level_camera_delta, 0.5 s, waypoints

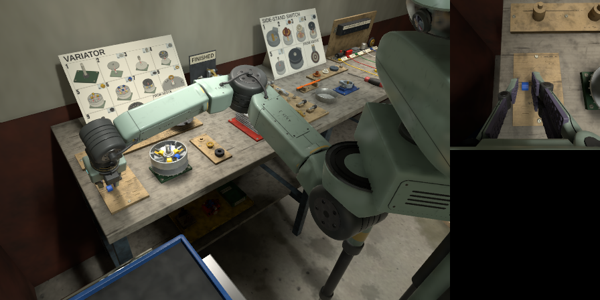R -314 555 565, -30 86 41, 81 0 59, 24. Base. Camera 1449, 1 62 79, 100 -2 0

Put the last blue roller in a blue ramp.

R500513500 B500500500
